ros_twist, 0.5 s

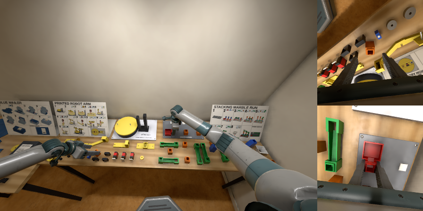R 625 -158 29, 0 0 -100, 100 -9 0, 31. L 486 427 81, 36 -23 -91, 54 84 0, 77. Base. Camera 137 -3 813, 72 -5 -69, -6 -100 0

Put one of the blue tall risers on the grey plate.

right_twist: {linear: {x: 0.000, y: 0.000, z: 0.001}, angular: {x: 0.01, y: 0.00, z: 0.01}}
right_gripper: {position: 0.045}
left_twist: {linear: {x: 0.000, y: 0.000, z: 0.000}, angular: {x: 0.00, y: 0.00, z: 0.00}}
left_gripper: {position: 0.077}
cmd_vel: {linear: {x: 0.000, y: 0.000}, angular: {z: 0.000}}
